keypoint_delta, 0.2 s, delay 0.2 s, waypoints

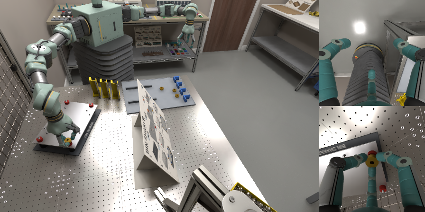R -370 676 466, 1 100 1, -79 1 -61, 22, tips 0 -19 146, 17 8 146, -16 10 145. L 245 588 1341, 1 100 0, 66 0 -75, 94, tips 0 55 146, 47 -27 147, -47 -27 147. Base. Camera 767, 4 69 72, 100 -6 0

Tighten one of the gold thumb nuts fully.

R500500501493499460508499533t500512495i483493492m514491493 L501500501495500502502501496i500500500m500500499 B500500500
